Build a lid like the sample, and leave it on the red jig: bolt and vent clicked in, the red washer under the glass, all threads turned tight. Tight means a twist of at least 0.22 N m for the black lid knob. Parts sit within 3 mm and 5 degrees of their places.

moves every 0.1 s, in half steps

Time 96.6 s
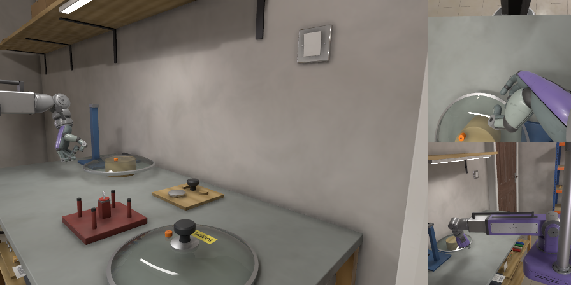C509 R372558505582558498445576465010t517527604i517569606m506536587r492532578l482532570e333508498

hold
Rt504502500i500502501m500501501
Rt525514503i498519507m499507514r499502507l500500502
Rt543532496i499545504m497548536r496523531l497505513
Rt544548484i505560491m496586527r492569538l487535531
Rt523556471i509550482m499597499r492596514l479573520
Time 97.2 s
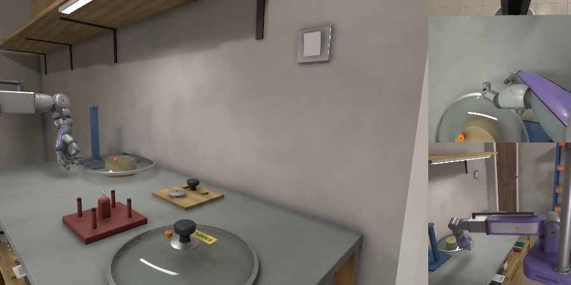C509 R372558505582558498445576465030t566564599i518621607m503598624r486573617l476550595e333508498

Rt498549471r495585486l481580496
Rt489530480i506511490m502529483l486553481
Rt493512490i503502498
Rt498500500i501488509m501495504r500501498l498504495
Rt501497503i499469516m500477512r501486510l501495505
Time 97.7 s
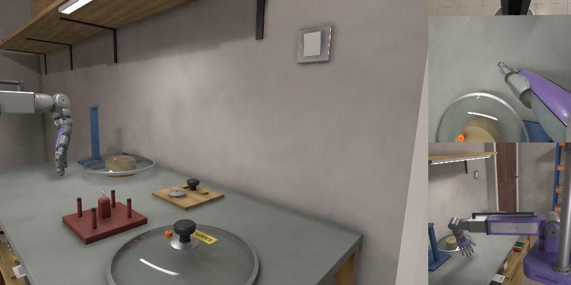C509 R372558505582558498445576465019t560602574i526632600m505640607r483637597l458618583e333508498

Rt504494506i498458513m500460513r503466516l505481512
Rt504495505i498463506m500461508r503462513l507471513
Rt503496503r502467505l507466507
Ri499491499m500488499r501481501
Rm500493498r501489499
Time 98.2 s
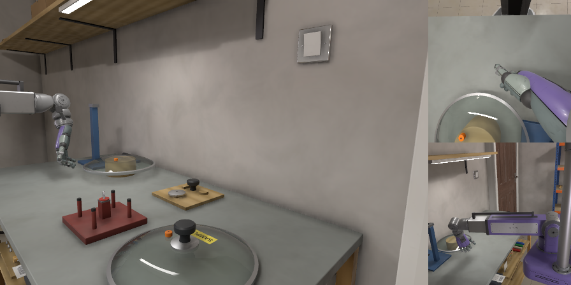C509 R372558505582558498445576465000t564596579i523589610m505596617r486592612l466579596e333508498

Rr500494499l501496499
R500508500i499489499m500486497r501485497l502489498
R500526500i500495500m500494500r500495500l501496500
R501542501t498501500i500494499m500493499r500494499l501496499
R506552503t497502500i500493498m500492498r500493498l501496499
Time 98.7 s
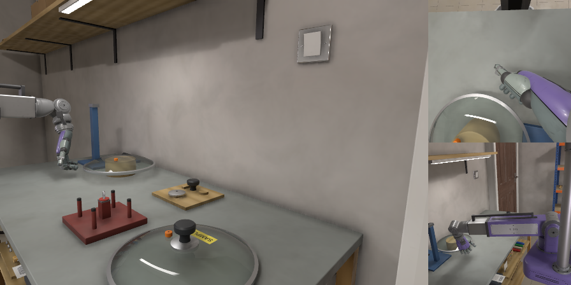C509 R373564506582558497445576465000t564596579i523581609m505585615r487581610l468572595e333512499

R514550505t495502500i500492498m500491498r501492498
R527534507t495502499i500492497m500491497r501492498l500495499
R537516508t503499500i499500500m500500501r500499500l500498500
R540504508i500502501m500502501
R538498507
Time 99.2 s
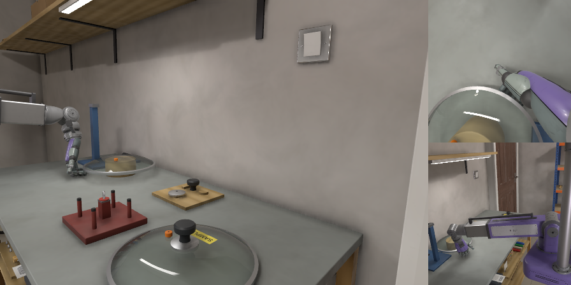C509 R380571508582558497445576465000t564596579i523576608m505578614r487574609l469566594e339519502

R535498507m500502500
R526498505
R513498501
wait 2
Rm500499500
Ri500495498r501495498l501496499
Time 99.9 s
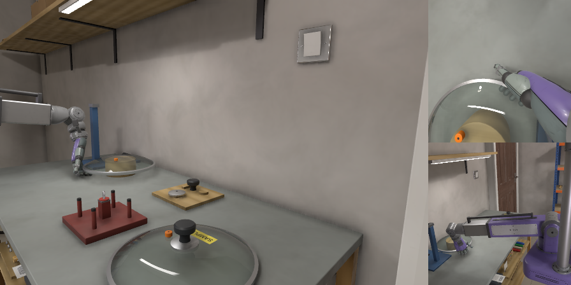C509 R384571509582558498445576465000t565596579i523576608m505580614r487574609l469567594e344519503

R501498499i499487494r501486494l502488495
R503498500501500501500i499487494r501486494
R504500499i500499500m500501500r501487493l501489494
R504498499500500503500i500504502r501488491l501490493
R504498499r500489491l501491492
